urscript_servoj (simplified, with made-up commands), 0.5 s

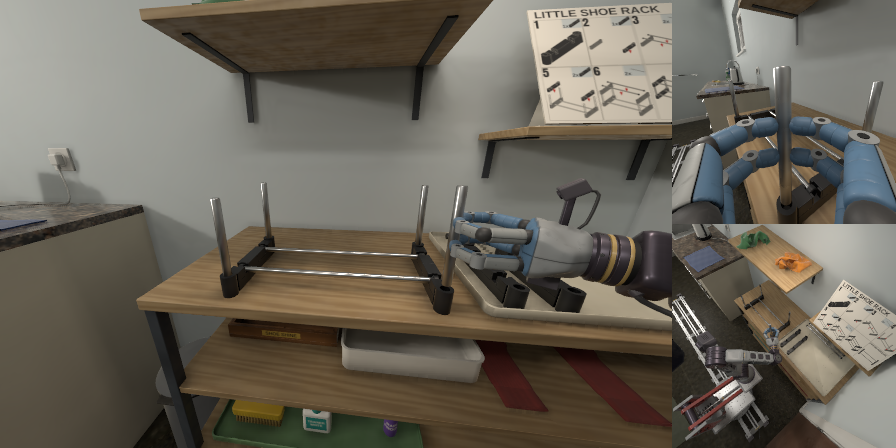R joints 32 -7 137 89 91 -39, 688 57 149, 51 86 -1, 86 -51 -2, 10, tips 18 -13 130, 18 13 130, -18 14 130, -18 -13 130. Torso joints 95. Base. Head 7 18. Camera 327 201 271, 94 11 -31, 12 -99 0
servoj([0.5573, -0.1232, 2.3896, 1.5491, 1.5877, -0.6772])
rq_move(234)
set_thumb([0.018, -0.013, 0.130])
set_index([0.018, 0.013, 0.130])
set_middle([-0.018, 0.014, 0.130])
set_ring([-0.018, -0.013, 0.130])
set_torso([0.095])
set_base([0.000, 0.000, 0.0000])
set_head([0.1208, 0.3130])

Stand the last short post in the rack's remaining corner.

servoj([0.5568, -0.1017, 2.4114, 1.5482, 1.5862, -0.7204])
rq_move(255)
set_thumb([0.018, -0.008, 0.127])
set_index([0.018, 0.004, 0.125])
set_middle([-0.018, 0.004, 0.125])
set_ring([-0.018, -0.002, 0.123])
set_head([0.1181, 0.3133])
